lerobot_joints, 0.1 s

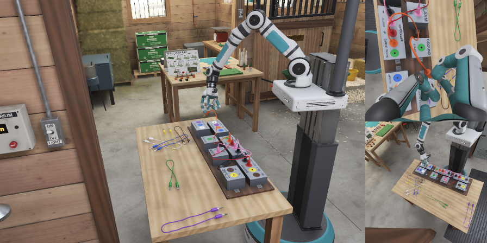R joints 26 39 108 45 47 -16, 560 -95 214, 17 49 -85, 72 -65 -23, 29, tips 0 28 100, 26 -8 108, 11 17 147, -15 12 148, -26 -8 108. Torso joints 882. Base. Camera 735 1490 891, 0 -91 -42, -100 3 -5
{"j1.pos": 25.6, "j2.pos": 38.8, "j3.pos": 108.1, "j4.pos": 45.0, "j5.pos": 46.9, "j6.pos": -15.8, "grip.pos": 18, "thumb_x.pos": 0.0, "thumb_y.pos": 28.0, "thumb_z.pos": 100.4, "index_x.pos": 25.9, "index_y.pos": -8.2, "index_z.pos": 108.2, "middle_x.pos": 10.6, "middle_y.pos": 17.2, "middle_z.pos": 147.2, "ring_x.pos": -14.8, "ring_y.pos": 12.1, "ring_z.pos": 147.7, "little_x.pos": -25.9, "little_y.pos": -8.3, "little_z.pos": 108.2, "t1.pos": 881.6, "forward.pos": 0.0, "left.pos": 0.0, "turn_left.pos": 0.0}

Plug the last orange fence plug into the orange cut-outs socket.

{"j1.pos": 30.3, "j2.pos": 41.6, "j3.pos": 106.1, "j4.pos": 44.9, "j5.pos": 52.9, "j6.pos": -12.6, "grip.pos": 8, "thumb_x.pos": 0.0, "thumb_y.pos": 28.0, "thumb_z.pos": 100.5, "index_x.pos": 25.7, "index_y.pos": -8.1, "index_z.pos": 108.4, "middle_x.pos": 3.1, "middle_y.pos": 15.8, "middle_z.pos": 144.5, "ring_x.pos": -7.9, "ring_y.pos": 11.3, "ring_z.pos": 145.8, "little_x.pos": -26.0, "little_y.pos": -8.2, "little_z.pos": 108.1, "t1.pos": 881.6, "forward.pos": 0.1, "left.pos": 0.0, "turn_left.pos": 0.0}
